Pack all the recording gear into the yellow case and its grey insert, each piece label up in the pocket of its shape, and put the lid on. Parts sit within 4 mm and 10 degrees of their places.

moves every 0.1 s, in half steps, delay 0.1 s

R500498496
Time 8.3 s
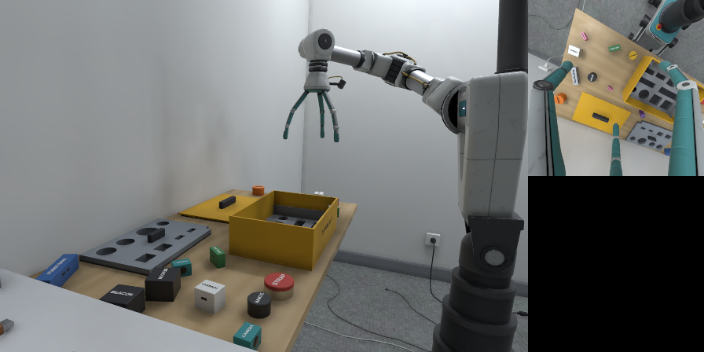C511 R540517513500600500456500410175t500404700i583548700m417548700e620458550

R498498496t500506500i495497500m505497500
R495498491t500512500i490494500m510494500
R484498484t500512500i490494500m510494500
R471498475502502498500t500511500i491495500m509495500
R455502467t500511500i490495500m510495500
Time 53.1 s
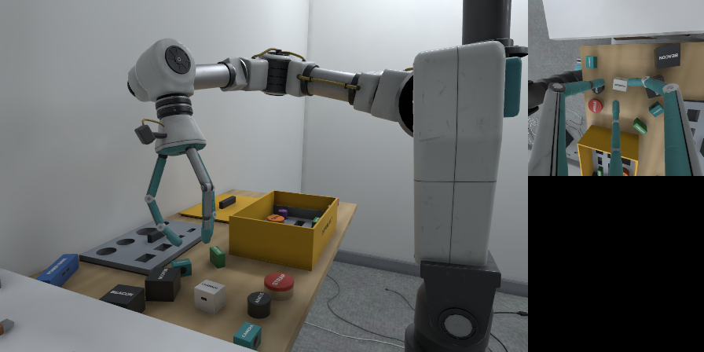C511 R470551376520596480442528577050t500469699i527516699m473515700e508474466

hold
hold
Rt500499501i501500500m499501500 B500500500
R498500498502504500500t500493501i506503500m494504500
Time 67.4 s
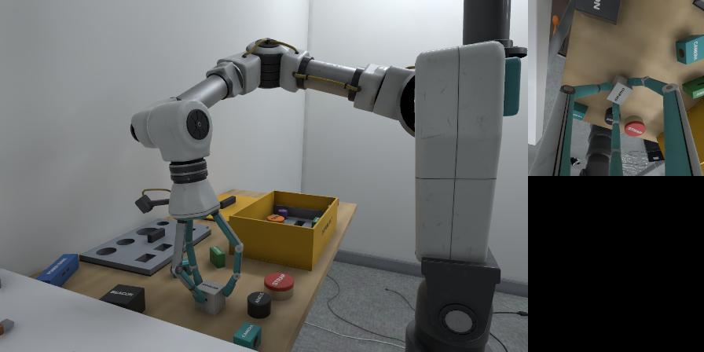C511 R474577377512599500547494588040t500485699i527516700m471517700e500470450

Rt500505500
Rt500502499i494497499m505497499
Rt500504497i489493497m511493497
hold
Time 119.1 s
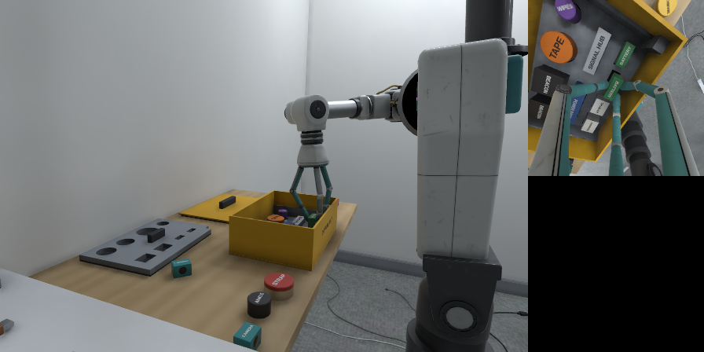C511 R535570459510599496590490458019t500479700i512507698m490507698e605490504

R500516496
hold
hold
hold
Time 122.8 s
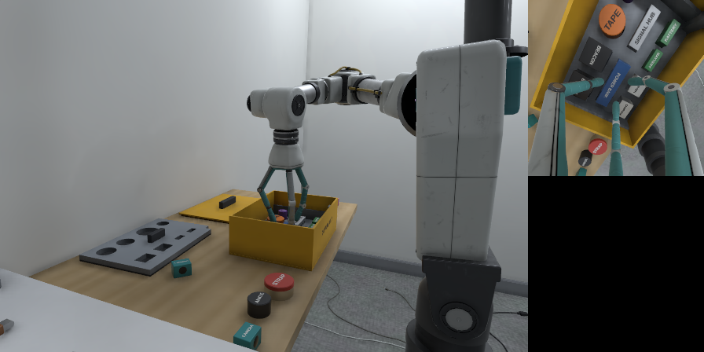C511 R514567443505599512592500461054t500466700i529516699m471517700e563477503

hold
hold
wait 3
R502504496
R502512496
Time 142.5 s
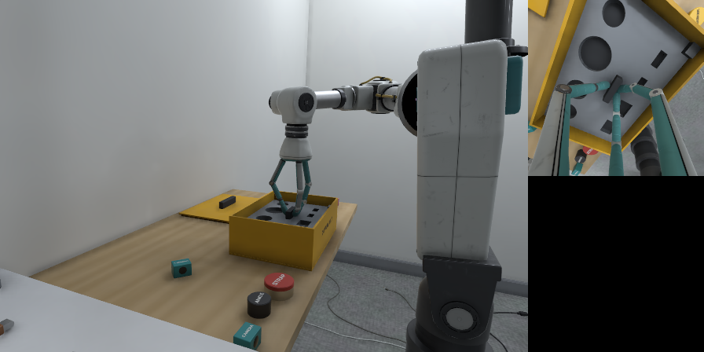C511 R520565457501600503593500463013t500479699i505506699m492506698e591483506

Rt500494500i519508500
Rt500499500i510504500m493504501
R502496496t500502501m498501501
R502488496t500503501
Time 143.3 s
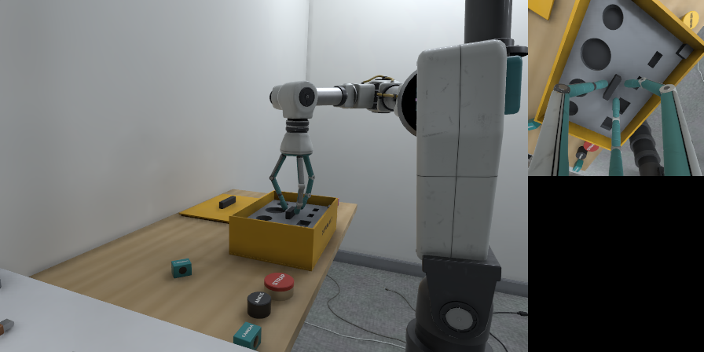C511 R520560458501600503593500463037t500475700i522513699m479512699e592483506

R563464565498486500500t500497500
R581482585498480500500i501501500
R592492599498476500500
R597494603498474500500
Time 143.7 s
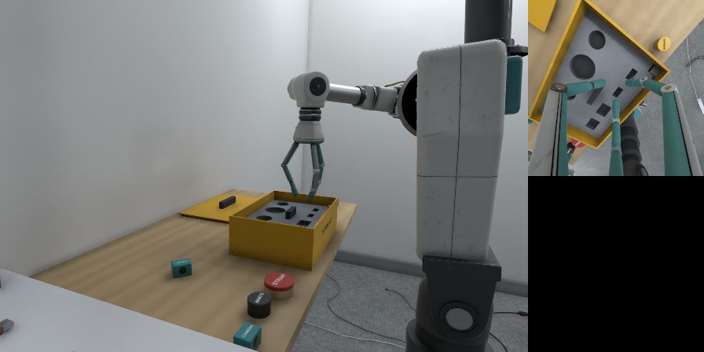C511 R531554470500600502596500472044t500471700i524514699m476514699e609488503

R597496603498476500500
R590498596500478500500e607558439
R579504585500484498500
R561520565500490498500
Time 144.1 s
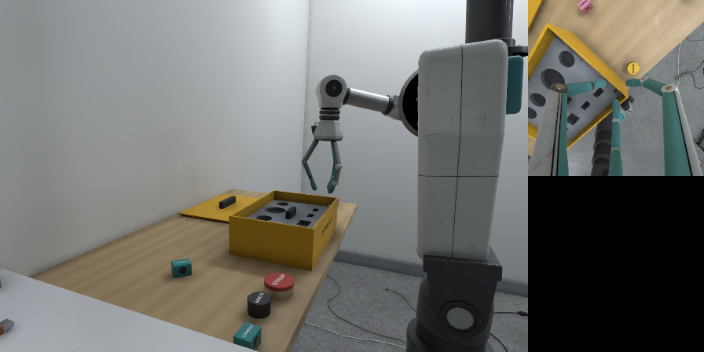C511 R548554488499600500599501486044t500471700i524514699m476514699e633498493

R544540543500494498500
R526556523
R511562509
R504556502e511510489
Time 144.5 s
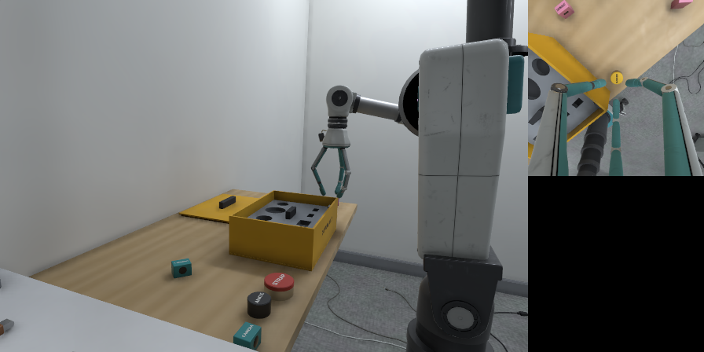C511 R555561496500600499599500490044t500471700i524514699m476514699e642503487

R500544500
R500528498
R500514496
hold
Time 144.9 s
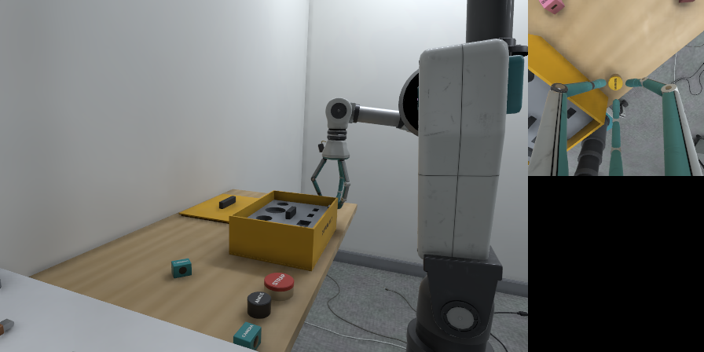C511 R555569496500600500599500489044t500471700i524514699m476514699e643504486

hold
hold
R500504498
R500514498
R500526498502500500500
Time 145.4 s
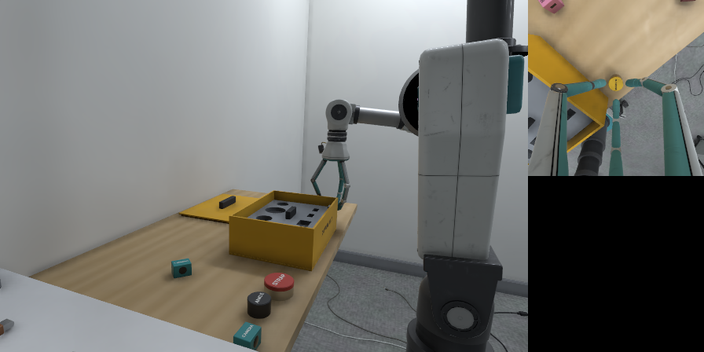C511 R555570496500600500599500489044t500471700i524514699m476514699e643504486

R498536498
R498536498
R500530498
R500520498
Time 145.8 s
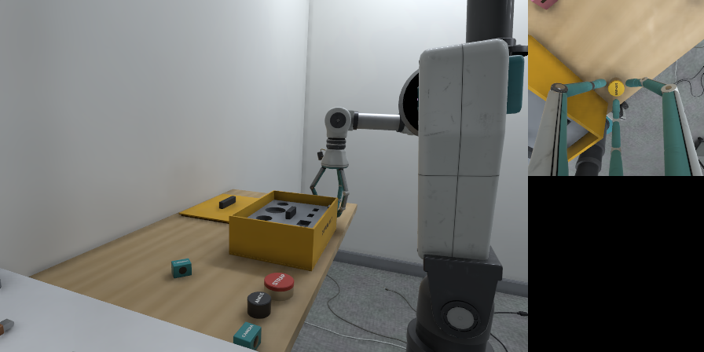C511 R555576497500600500599500489044t500471700i524514699m476514699e643503486

R500510496t500503500i498499500m502498500
Rt500505500i496498500m504497500
Rt500505500m504497500
R502498498t500505500i497498500m504498500
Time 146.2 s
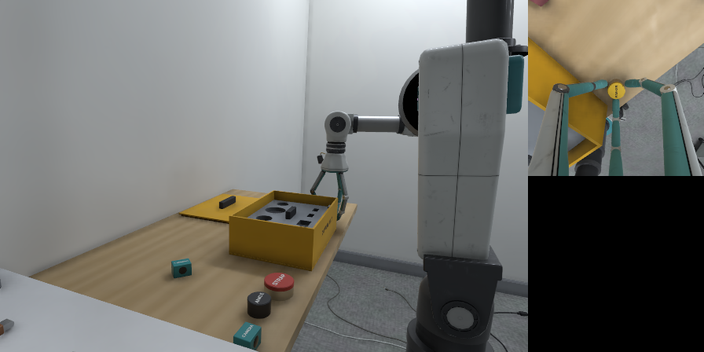C511 R555579496500600500599500489037t500475700i522513699m479512699e643503486

Rt500505500i497498500m504498500
R500498498t500505500i497498500m504498500
Rt500501500i500499500m501499500
Rt500505498i494496498m506496498
Rt500509497i489493496m512493496
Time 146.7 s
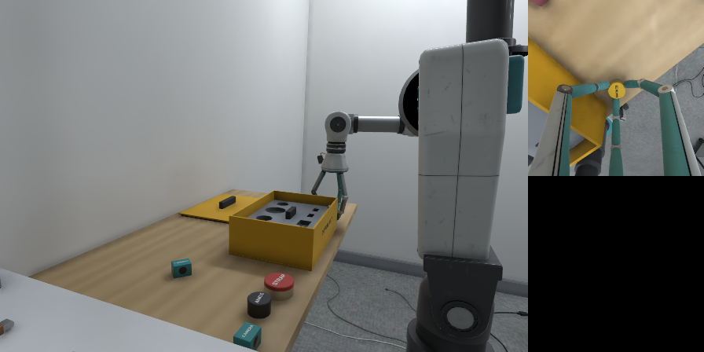C511 R555579497500600501599500489031t500479700i520512700m481511700e643503486

Rt500511496i486492495m514491494
R500496498
R500490498m514492495e504508496
R500476498m513492496e504508496
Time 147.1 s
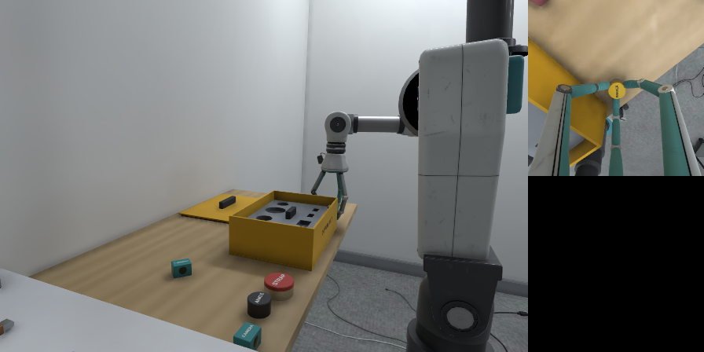C511 R555579497500600500599500489029t500481699i519511699m482510699e643503486

R502444496i486493496e502510496
R500410496
R493382493500504500500
R481372492500512500500
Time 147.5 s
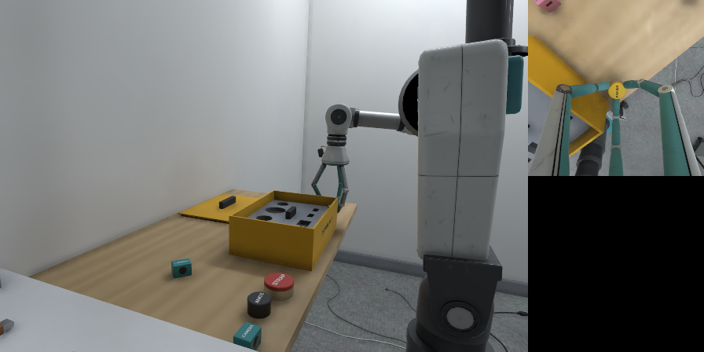C511 R555571497500600501599500489029t500481699i519512699m482511699e643504486

R451388487500532500500
R420416481500550500500
R388452474500568500500
R368476471500578500500
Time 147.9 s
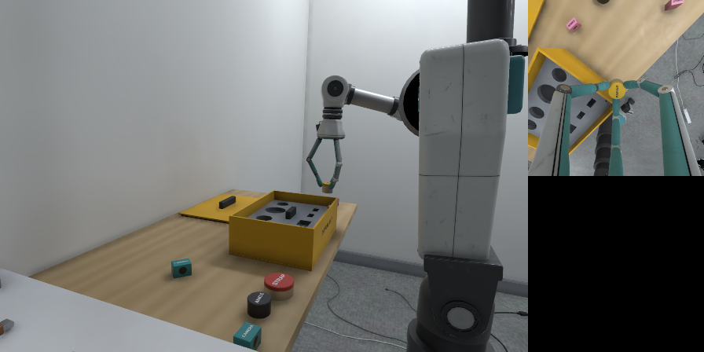C511 R547552495499600501596501474029t500481699i519512699m482511699e634499492

R367492469500580500500
R375496470500576500500t500509498m515492495
R400500475500560502500
R428500482500542502500
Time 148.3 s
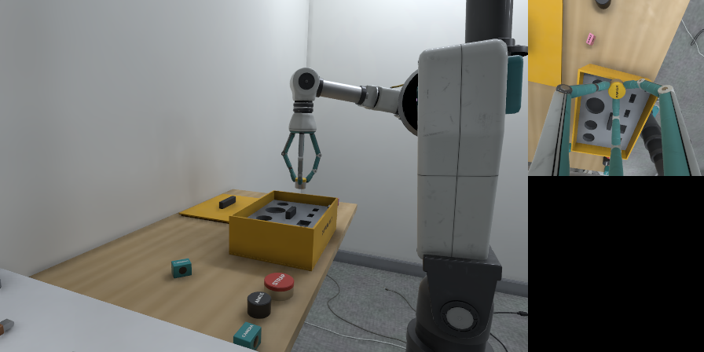C511 R525549490501600501574500433028t500481699i519512699m482511699e611488503

R459506487500524502500
R481510494
R492512495
R498508498
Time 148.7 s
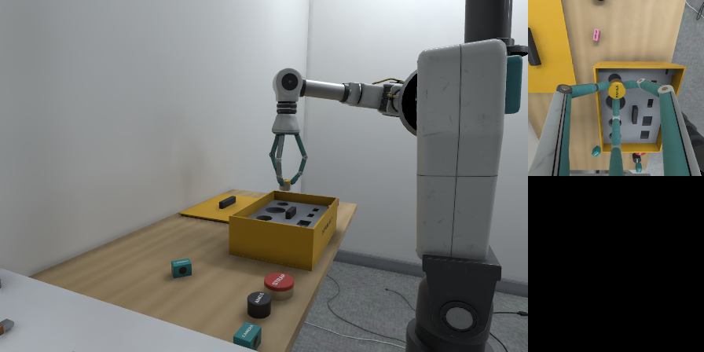C511 R515550488500600501560500420029t500481699i519511699m482511699e601486505

R500504498500500502500
R502502498
Re506490499
Re504490498
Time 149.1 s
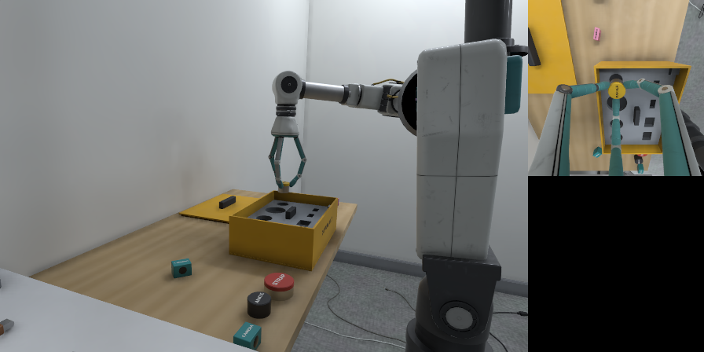C511 R514552488500600500560500420029t500481699i519511699m482511699e601486505

hold
hold
R500496496
R500498496
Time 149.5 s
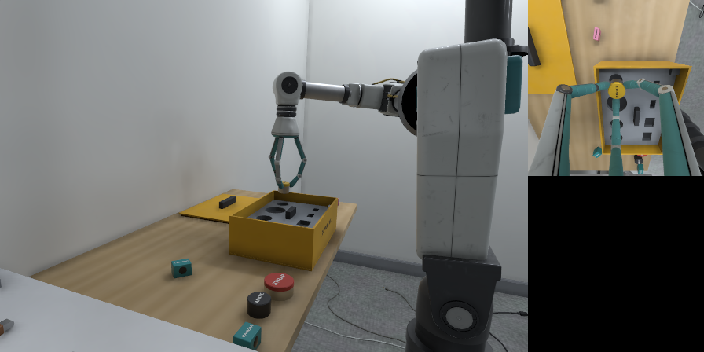C511 R514552488499600500560501420029t500481699i519511699m482511699e602485505

R498508498498500498500
R498522500
R498540500496500496500e494502503
R498550500496500496500e496504502
R498546498
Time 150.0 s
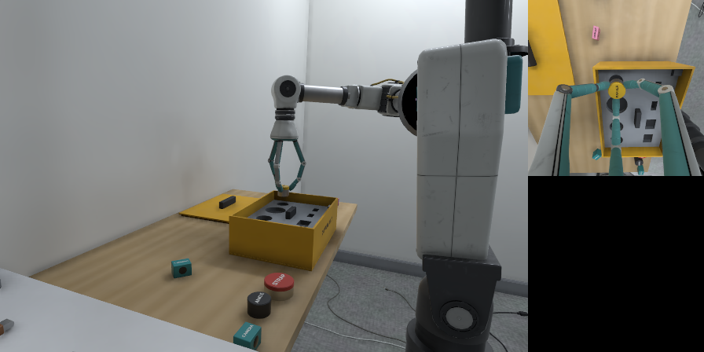C511 R514556489501600499560499420029t500481699i519511699m482511699e601486505

R498538498
R500524498
R500512498
hold
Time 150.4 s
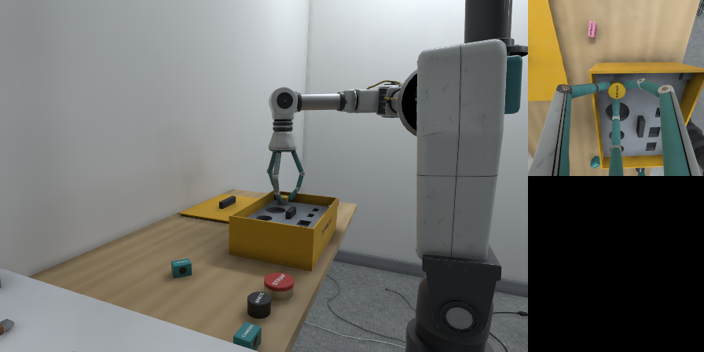C511 R514563489503600498560497420029t500481699i519511699m482511699e599486505

hold
hold
R500490496
R500482498
R500464498
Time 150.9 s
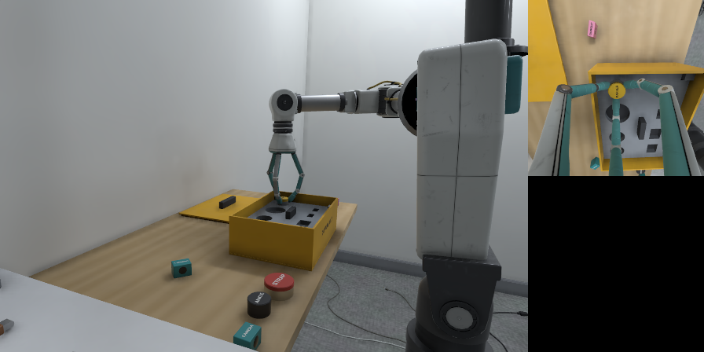C511 R514564489502600498560497420029t500481699i519511699m482511699e600486505

R500450498
R500446496
R500450496
R500464496
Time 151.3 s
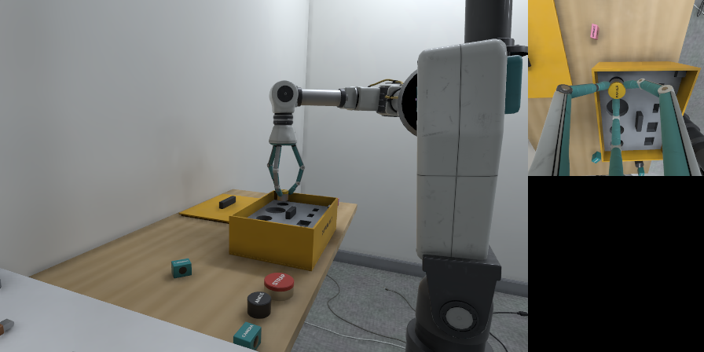C511 R514557489502600498560497420029t500481699i519511699m482511699e600485505

R502478498
hold
hold
R500496496
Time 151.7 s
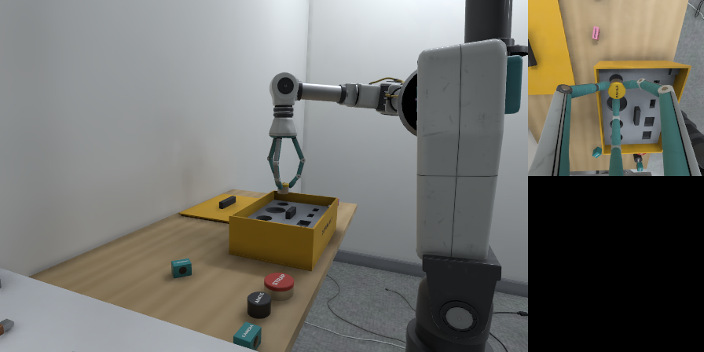C511 R514553489502600498560497420029t500481699i519511699m482511699e600485505

Ri485493495m515493495
hold
R500498498
R500506498
R500518496
R500532496
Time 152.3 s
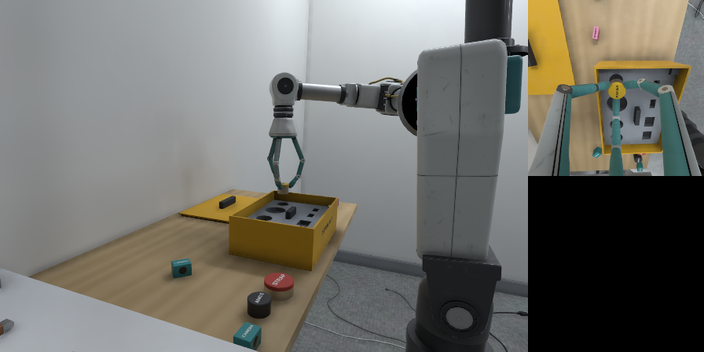C511 R514553489502600498560497420029t500481699i519512699m482511699e600485505

R500542496498500500500
R500540498
R500534498
R502520496500500502500
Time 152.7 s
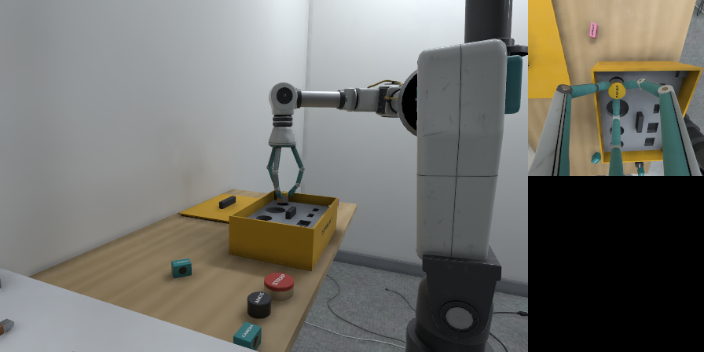C511 R514560489503600497560496420029t500481699i519512699m482511699e599486505

R502510496
hold
R500500498
hold
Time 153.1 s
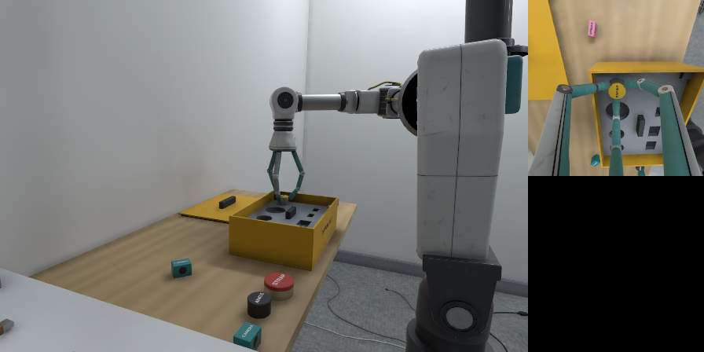C511 R514563488502600497560496420029t500481699i519512699m482511699e600487505

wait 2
R500500496
R500504496
R500506498
R500504498t500506498i489494496m512495496
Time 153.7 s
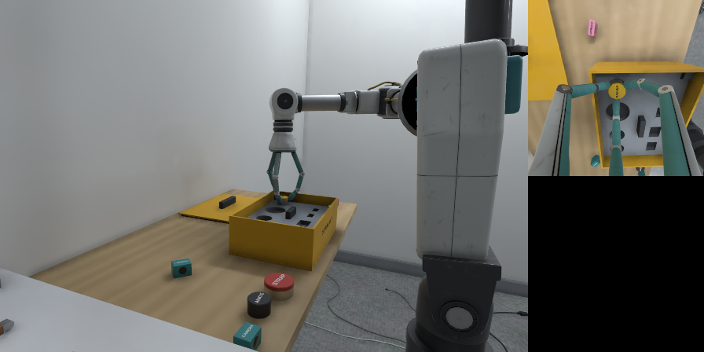C511 R514563488502600497560496420029t500481699i519512699m482511699e600487505

Rt500502500i496498499m504498499
Rt500499500i501500500m499500500
Rt500499500i501501500m499501500
Rt500498500i501501500m498501500
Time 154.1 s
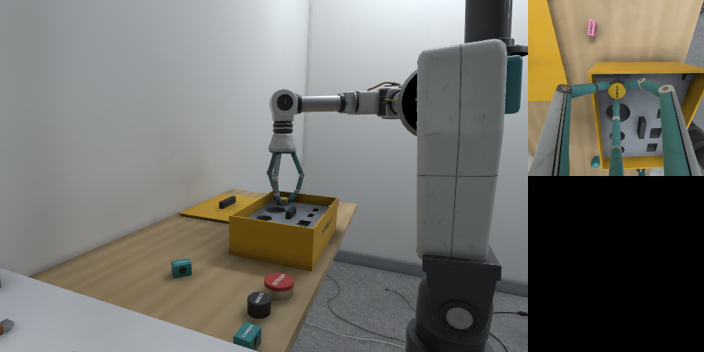C511 R513564489502600497560496420031t500479699i520512699m481512699e600487505

Rt500498500i502501500m498501500
Rt500497500i502502500m497501500
Rt500496500i502501500m498501500
Ri501500500
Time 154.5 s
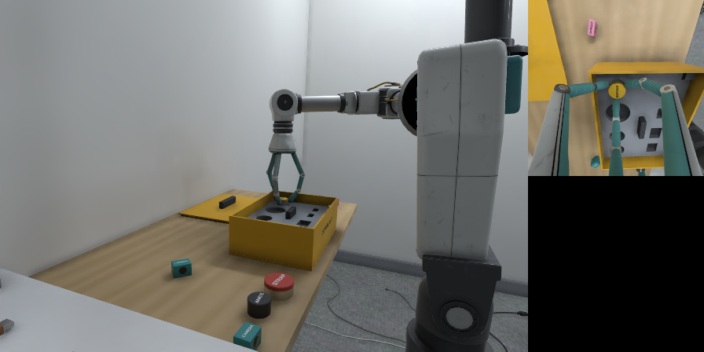C511 R513564488502600497560496420037t500476699i522514699m478513700e600487505

Rt500498500m499500500
hold
R502488496
R500476496
R493454487e496484502
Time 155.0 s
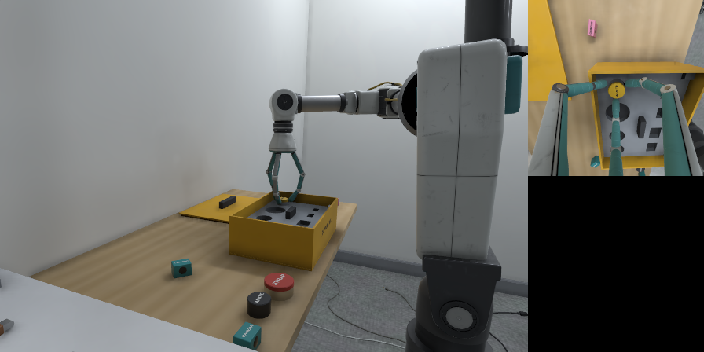C511 R514563488502600497560496420040t500474699i523514699m477513700e600487505

R485440474
R465446448500496500500
R446462422500494500500t500498500i502501500m499501500
R429482400498492500500
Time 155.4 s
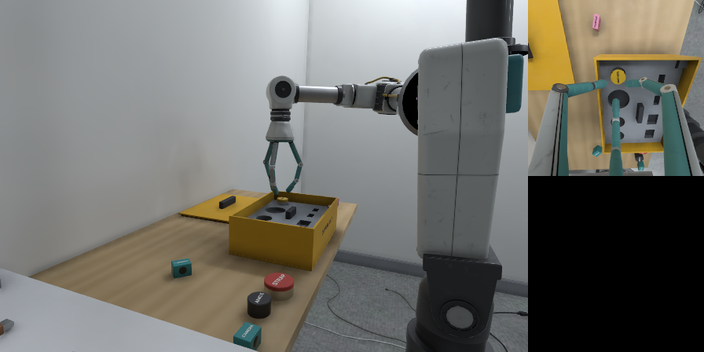C511 R510555483501600497561497421040t500474699i523514699m477513700e597484505

R420492387496490502500m499501500e393472500
R417496380496486504500e390472492
R417496380494484503500e387474486
R417498380494482503500
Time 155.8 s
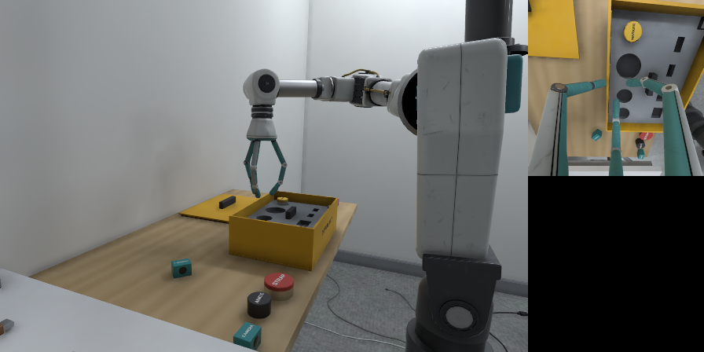C511 R496553464501600495566496425044t500472699i525515699m476514700e578479505

R417498380492482503500
R417498378493480505500
R417498378493482505500e386492459
R417502378493484505500e387492451
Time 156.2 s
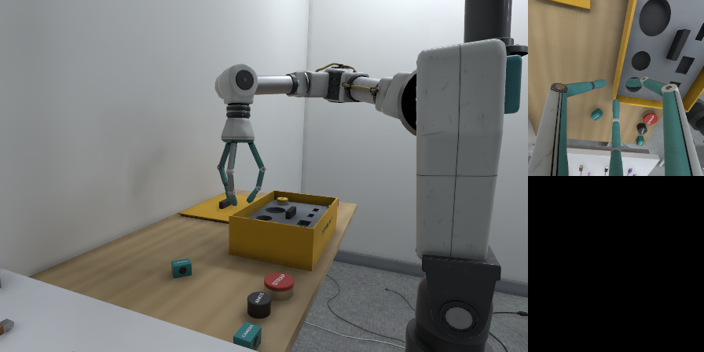C511 R480553443500600492574494433044t500472699i525515699m476514700e555475500

R417508380494486503500
R418520382496488504500
R422536387498490504500
R432548402498494504500
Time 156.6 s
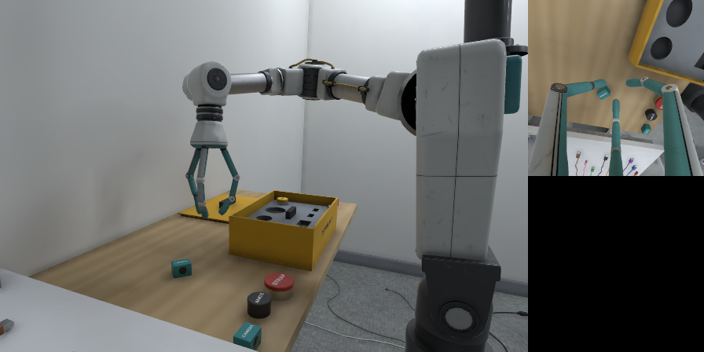C511 R466556422500599489580493440044t500472699i525515699m476514700e534474490

R444550419
R464546446
R479540468
R492530485
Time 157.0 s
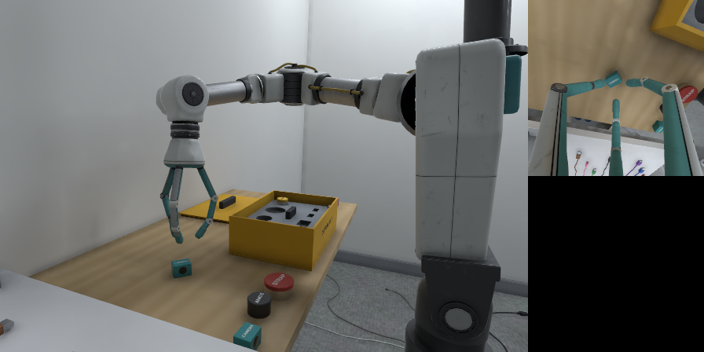C511 R456565409500599488581493442044t500472699i525515699m476514700e520479480

R499522494
R500512496
hold
hold
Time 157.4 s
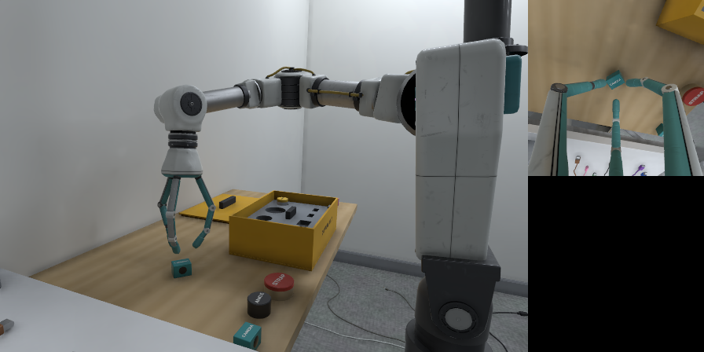C511 R455569408499599488581494442044t500472699i525515699m476514700e518482479

hold
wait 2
R500508498500498500500
R500518498
R502534498
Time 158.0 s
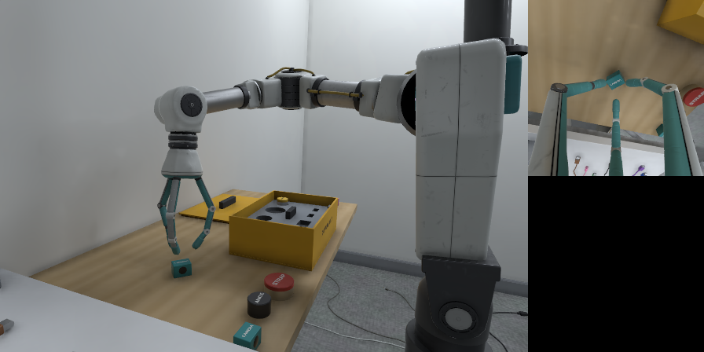C511 R455569408499599487581494442044t500472699i525515699m476514700e518482479

R502544498502498500500
R502544496
R500538496
R500524498
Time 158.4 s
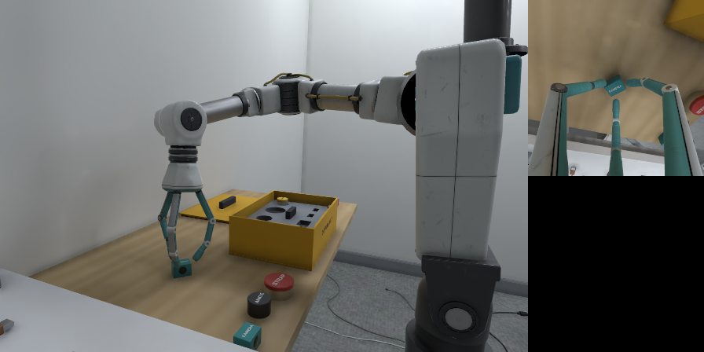C511 R455577408499599488582494443044t500472699i525515699m476514700e517486479

R502514498t500502500i498499500m503498500e502504502
Rt500504500i496498500m504497500
Rt500504500m504497500
Rt500504500i496498500m504497500
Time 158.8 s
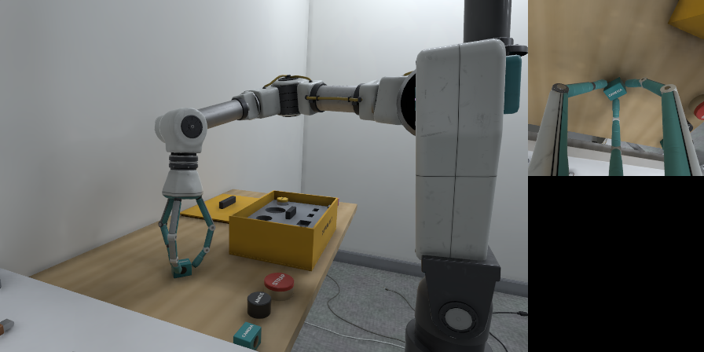C511 R455580408499599488582494443037t500475699i522513699m479512700e517487479

Rt500504500i497498500m505498500
R500498498t500504500i497498500m505498500
Rt500499500i501500500m500500499
Rt500504499i495497499m506496498
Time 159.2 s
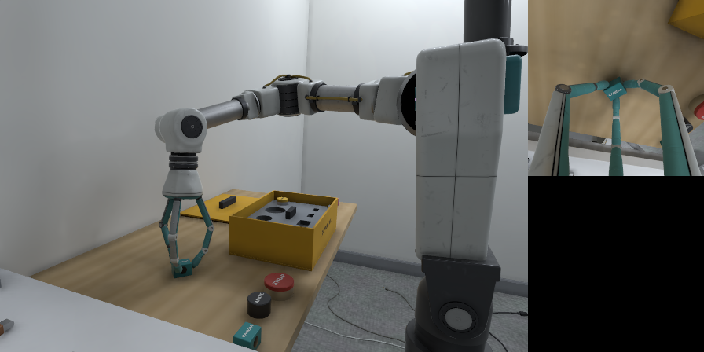C511 R455580408499599488582494443032t500478700i520512699m482511700e517487479

Rt500507498i491495497m510493496
R500492498m509494497
R502480498
R512450503500498500500
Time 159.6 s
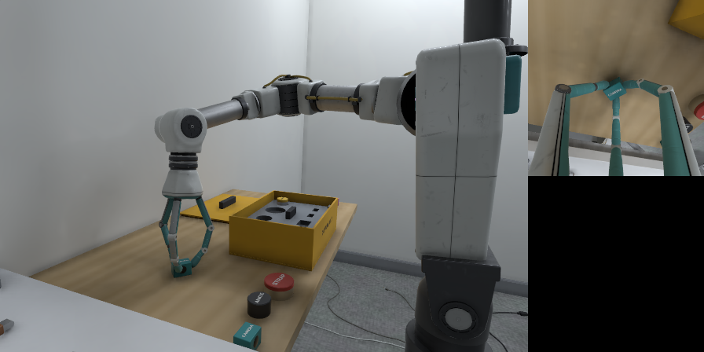C511 R455579408499599488582494443030t500478699i519511699m482510699e517487479

R527420511500494500500
R553390526500488500500
R580376539500480500500
R607386554500470500500
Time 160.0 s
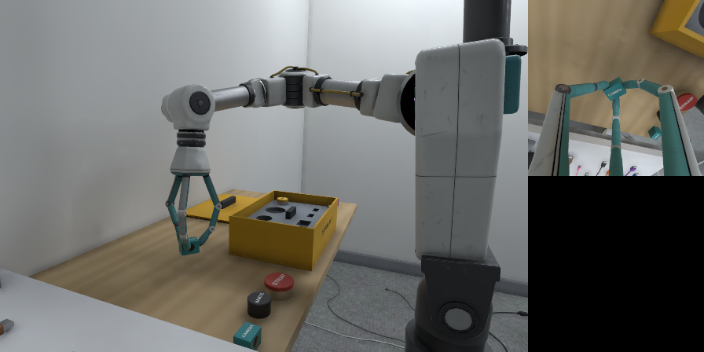C511 R461565411499599488584494447030t500478699i518511699m482510699e521481482

R622408562500460500500e615464569
R628442566500452498500
R630470567500448498500
R630490567500448496500
